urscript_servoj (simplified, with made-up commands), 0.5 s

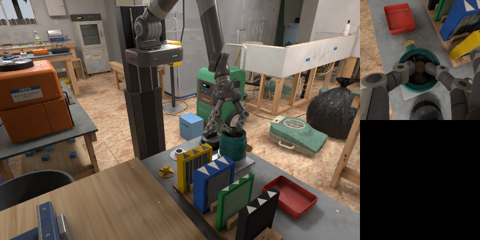R joints -10 48 -5 112 57 -29 74, 712 -33 148, 61 -30 -74, -39 -92 5, 14, tips 0 -20 175, 30 100 175, 0 18 176, -30 102 174. Torso joints 908. Camera 1155 -592 536, -73 52 -45, 59 80 -4
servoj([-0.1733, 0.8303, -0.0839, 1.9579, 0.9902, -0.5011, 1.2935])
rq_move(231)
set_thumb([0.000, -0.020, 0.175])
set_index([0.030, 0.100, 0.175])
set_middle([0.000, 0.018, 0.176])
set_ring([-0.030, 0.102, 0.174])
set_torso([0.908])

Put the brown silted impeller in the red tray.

servoj([-0.1831, 0.7925, -0.0975, 1.9776, 1.0050, -0.4811, 1.2676])
rq_move(255)
set_thumb([0.000, 0.006, 0.162])
set_index([0.030, 0.098, 0.175])
set_middle([0.000, -0.019, 0.156])
set_ring([-0.030, 0.109, 0.169])
